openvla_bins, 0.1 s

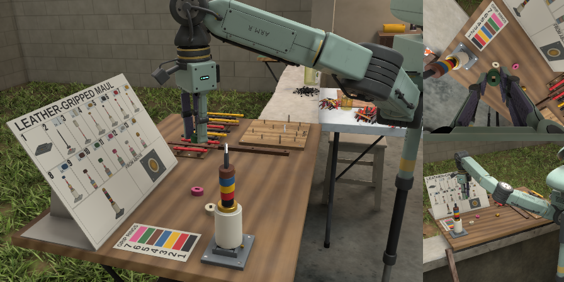R -27 -19 793, 4 92 38, -46 -32 83, 25. Base. Camera 492, -4 -92 -38

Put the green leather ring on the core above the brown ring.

133 123 113 127 110 120 32 128 128 128
